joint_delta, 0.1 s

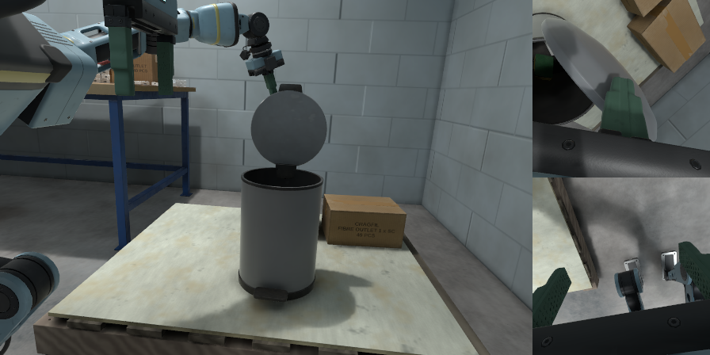R joints 147 -6 -64 88 99 -115 98, 467 89 737, 0 0 -100, 0 -100 0, 110. L joints 13 122 14 39 123 -73 -89, 575 780 733, 30 24 -92, 75 55 38, 0. Torso joints 8. Camera 676 -361 737, -10 96 -25, 99 11 4

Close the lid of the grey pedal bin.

R500499499497499500498500 L552492461595475534561500
